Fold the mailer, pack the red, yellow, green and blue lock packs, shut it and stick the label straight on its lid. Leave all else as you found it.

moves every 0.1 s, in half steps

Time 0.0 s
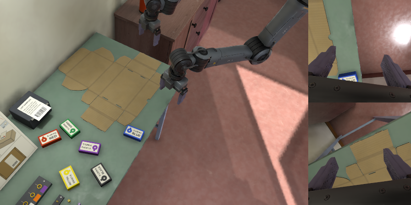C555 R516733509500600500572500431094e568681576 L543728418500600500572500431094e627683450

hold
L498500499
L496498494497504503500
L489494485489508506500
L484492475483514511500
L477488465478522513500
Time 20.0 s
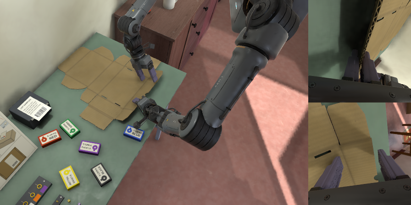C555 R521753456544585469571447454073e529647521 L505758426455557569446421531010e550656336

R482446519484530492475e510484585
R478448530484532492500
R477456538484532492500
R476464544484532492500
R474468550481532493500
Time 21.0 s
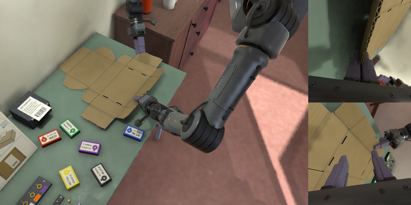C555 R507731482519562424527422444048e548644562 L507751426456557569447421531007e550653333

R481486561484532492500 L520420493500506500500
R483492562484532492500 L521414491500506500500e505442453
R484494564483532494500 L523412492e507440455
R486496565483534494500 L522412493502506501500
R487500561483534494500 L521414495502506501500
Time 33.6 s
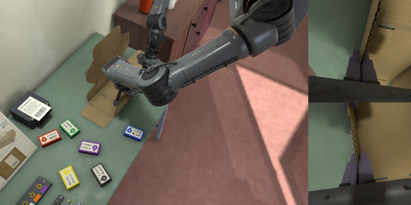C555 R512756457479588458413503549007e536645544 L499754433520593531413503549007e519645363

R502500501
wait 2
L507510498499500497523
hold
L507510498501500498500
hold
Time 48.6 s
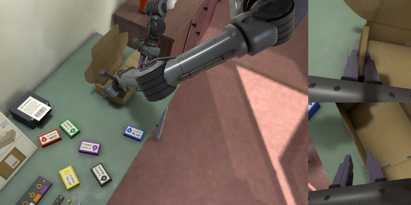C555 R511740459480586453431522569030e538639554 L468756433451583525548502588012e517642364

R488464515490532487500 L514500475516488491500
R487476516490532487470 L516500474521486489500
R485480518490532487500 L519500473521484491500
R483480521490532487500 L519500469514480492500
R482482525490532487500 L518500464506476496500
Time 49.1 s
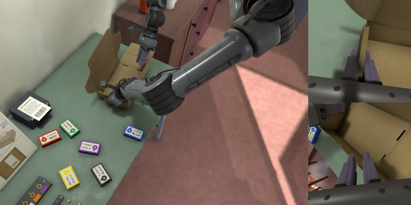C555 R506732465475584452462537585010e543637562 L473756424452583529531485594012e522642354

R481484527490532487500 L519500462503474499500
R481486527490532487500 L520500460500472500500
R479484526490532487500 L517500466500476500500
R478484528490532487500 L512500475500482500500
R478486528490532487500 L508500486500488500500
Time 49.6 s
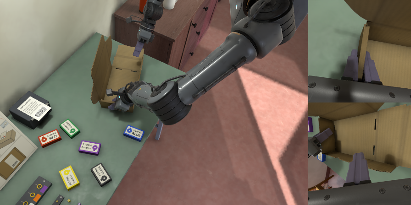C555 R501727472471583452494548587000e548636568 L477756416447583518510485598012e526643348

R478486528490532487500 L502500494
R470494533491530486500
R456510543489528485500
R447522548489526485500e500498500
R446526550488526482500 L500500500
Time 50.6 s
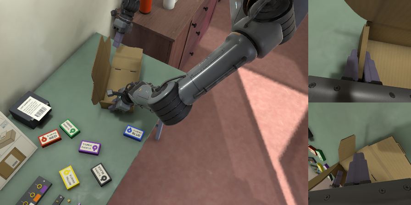C555 R473737493471581450553558562000e547640565 L478756415447583518509485598012e527644347

R433530506489526485500
R431532495487520484500
R426532480485512483500
R435526473488506487500
R450518474490500492500e452504398
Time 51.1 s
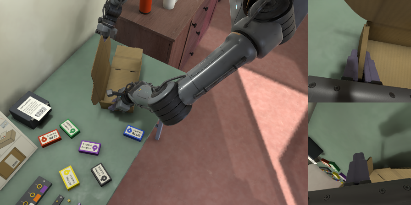C555 R457744489475579444567556548000e535646542 L477756415447583518509485598012e527644347

R471512487495498496500e469500424
hold
R499502504500500500500
hold
hold
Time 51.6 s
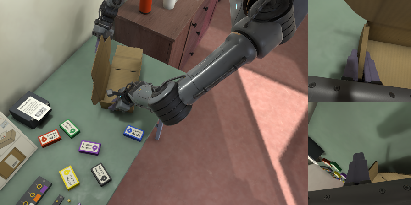C555 R453746487477577441568556547000e531646532 L478756415447583518509485598012e527644347

hold
R501504481
R505508465
R515506467
R525504486
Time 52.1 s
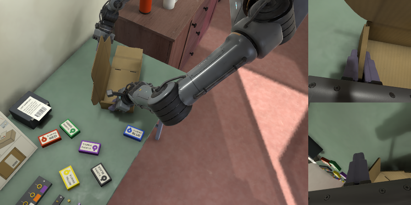C555 R455747482477578441568556547000e532647531 L478756415447583518510485598012e527644347

R544502508506502502500
R562500517510504506500
R564500518517508511500
R555500513522512515500
R552500503518510514500
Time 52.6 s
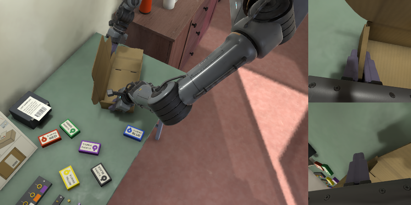C555 R469746486466582455566555551000e543647553 L478756415447583517509485598012e527644347

R557502496513508510500
R558506482
R555508463
R542510446
R532514435500500496500
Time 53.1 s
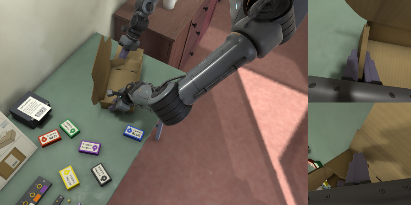C555 R483748477462583460566555551000e549650558 L478756415447583518510485598012e527644347

R512514430498500489500e473514453
R491512430498498484500
R467510436498498484500
R455508444498500482500
R462502464499500487500
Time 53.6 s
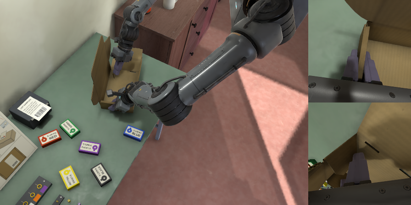C555 R477752460475587458573545551000e540653540 L477756415447583517509485598012e527644347

R472496483498500493500
R487500499
R499500504
R518498509500500504500
R535496520501500509500
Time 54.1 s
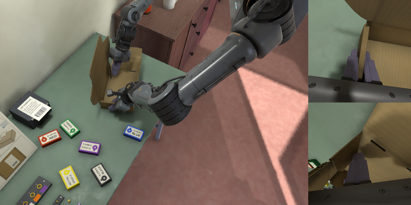C555 R477751460474587458573546550000e538653537 L477756415447583518509485598012e527644347

R546490541502500511500
R544482558502500516500
R538474568502500518500
R538472573502500516500
R546472569500500511500e548472576
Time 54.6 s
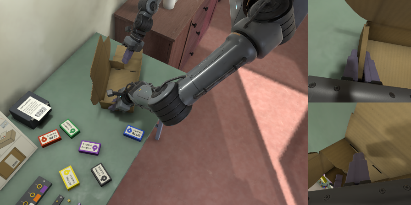C555 R489745478462583460566555551000e550650559 L478756415447583518509485598012e527644347

R558476561
R565478553
R567482548
R568488530
R563494509
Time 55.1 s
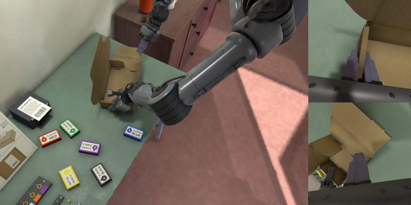C555 R507739490462583459566555551000e564643576 L478756415447583518509485598012e527644347

R557500492
R548502482
R528506472
R507508466
R484508468e474512477
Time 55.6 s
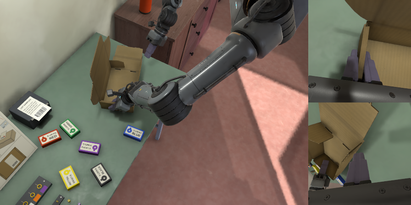C555 R515741483462583459566556551000e567646576 L478756415447583518509485598012e527644347

R466506478
R446504485
R435506486
R434506470
R442508456
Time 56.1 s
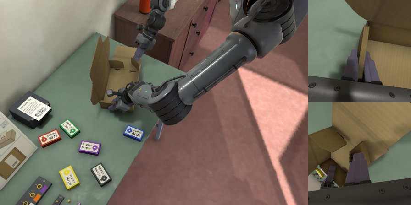C555 R500743477462583459566555551000e558649567 L477756415447583517508485598012e527644347

R460510442
R478510434
R500510427
R515510427e479522453
R519508450
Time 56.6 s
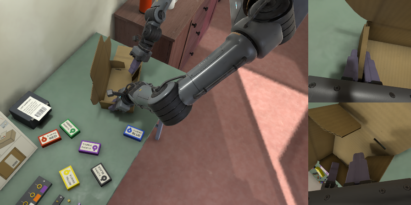C555 R498745458462583459566556551000e550655553 L478756415447583518511485598012e527644347

R516504474
hold
hold
hold
R489496522502494507500
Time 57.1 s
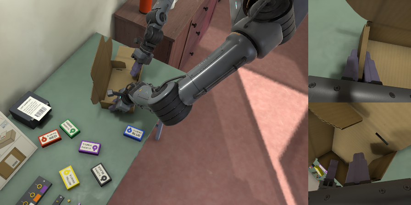C555 R499746457461583459565556551000e550656552 L478756415447583518511485598012e527643347

R478490547505488515500
R478488573508486518500
R489486579507484520500
R504490566505484519500
R521496547504486517500
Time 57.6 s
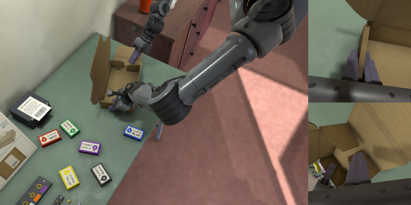C555 R496743473454578458548562562000e554650564 L477756415447583518509485598012e527644347

R550504532505484519500
R575510527506482524500
R583516524507482522500
R572518519507484522500e537506516
R545532515505486519500
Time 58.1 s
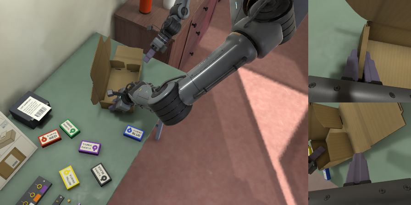C555 R515746481446570454523565572000e566650572 L478756415447583518509485598012e527644347

R523548513506486517500
R505554508506486517500
R493552508504488517500
R468538505503492510500
R447514503499496502540
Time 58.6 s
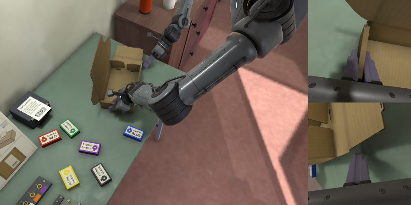C555 R512759483442565451507564576000e567657566 L478756415447583518509485598012e527644347

R448478497496496494540 L499500502496500500500
R464450493493492491540 L499500504489500500500
R469434490493490491540 L503502508487502499500
R466432487495492492540e472454521 L505502508485504501500
R464436482e473460513 L505502504481506504500
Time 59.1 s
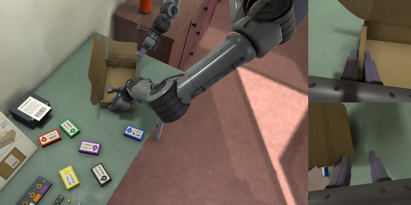C555 R502745482450567444507567574045e561648570 L477755416447584511507492599014e526644350

R464442476501500498500 L504502501480506503500
R470460471509500499500
R474480468518500498500 L502502501493504502500
R469496462526502499500
R466508459530502499500
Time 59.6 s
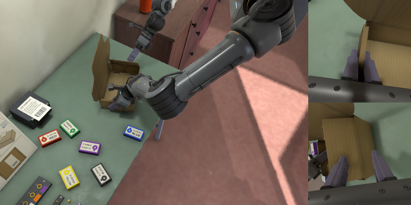C555 R494739473451575455507555583049e552644566 L477756416446584505508500600012e525645352

R464522465532502500500
R465532474534504500500
R472536485537504499500
R474534494536502501500
R478532502535502503500
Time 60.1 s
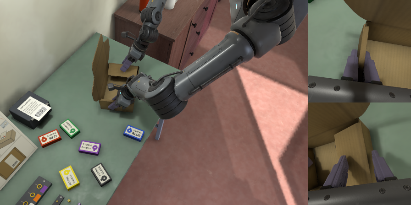C555 R487747468450585481508526596050e540648548 L477756416445583504507500600012e524645353

R481534505537504504500
R481536510537504504500
R483534511535502503484
R487526512528502505500 L504500501501504498500
R490516509520502503476
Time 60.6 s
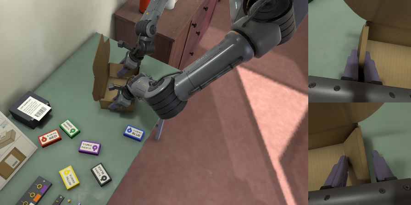C555 R482754470447584507509497600050e536653532 L477756416445583504508500600012e524645353

R491512512515500501500
R490510513511500500460
R493506512504500500490
R497504503500500500491
R499504504500502500493
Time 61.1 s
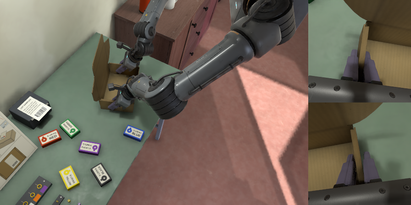C555 R481755472446584511508493599019e536653530 L477756416445583504508500600012e524645353

R500504506500502500490
R501500503499502502481
hold
hold
hold
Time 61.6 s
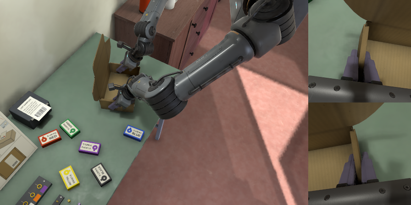C555 R481756473446584509509494599013e536653531 L477756416445583505509500600012e524645353

hold
R499502504
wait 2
R497504501500502500509 L502504501496502499509
R497508501497502501500 L503508499494502500500
R499512502 L504512500494502498500
